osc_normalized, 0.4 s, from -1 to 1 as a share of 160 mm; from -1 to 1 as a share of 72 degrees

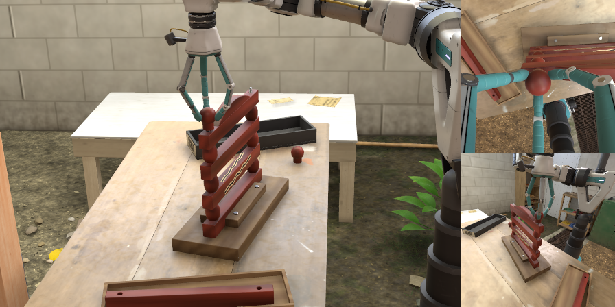R 571 -100 1056, 0 0 -100, -81 -59 0, 31, tips 0 -22 198, 18 12 199, -20 12 199. Base. Camera 494 1457 1612, 2 -92 -39, -100 0 -4

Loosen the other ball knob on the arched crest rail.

[0.001, 0.001, 0.002, 0.000, 0.004, 0.010, 0.58, 0.000, -0.083, 0.016, 0.094, 0.053, 0.028, -0.103, 0.064, 0.029, 0.000, 0.000, 0.000]
